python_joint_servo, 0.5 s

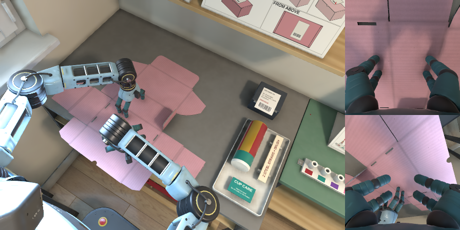R joints 70 5 -73 101 -121 98 123, 407 94 98, 23 15 -96, -80 59 -10, 40, tips 19 -28 112, 19 28 112, -19 28 113, -19 -28 112. L joints 87 33 -99 69 -88 79 36, 571 210 16, 0 0 -100, 100 0 0, 93, tips 19 55 131, 19 -55 131, -19 -55 131, -19 55 131. Torso joints 604. Base. Camera 182 -206 940, 42 23 -88, 56 -83 5
right.servo_j([1.228, 0.085, -1.282, 1.759, -2.105, 1.714, 2.143])
right.gripper.move(0.040)
right.move_thumb(0.019, -0.028, 0.112)
right.move_index(0.019, 0.028, 0.112)
right.move_middle(-0.019, 0.028, 0.113)
right.move_ring(-0.019, -0.028, 0.112)
left.servo_j([1.517, 0.580, -1.733, 1.210, -1.544, 1.377, 0.626])
left.gripper.move(0.093)
left.move_thumb(0.019, 0.055, 0.131)
left.move_index(0.019, -0.055, 0.131)
left.move_middle(-0.019, -0.055, 0.131)
left.move_ring(-0.019, 0.055, 0.131)
torso.move(0.604)
base.move(0.000, 0.000, 0.000)

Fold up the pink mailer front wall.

right.servo_j([1.260, -0.047, -1.496, 1.842, -2.178, 1.763, 2.040])
right.move_thumb(0.019, -0.029, 0.113)
right.move_middle(-0.019, 0.028, 0.112)
left.servo_j([1.500, 0.575, -1.739, 1.201, -1.550, 1.357, 0.625])
left.gripper.move(0.078)
left.move_thumb(0.018, 0.053, 0.132)
left.move_index(0.019, -0.050, 0.133)
left.move_middle(-0.019, -0.049, 0.132)
left.move_ring(-0.019, 0.052, 0.132)
torso.move(0.603)
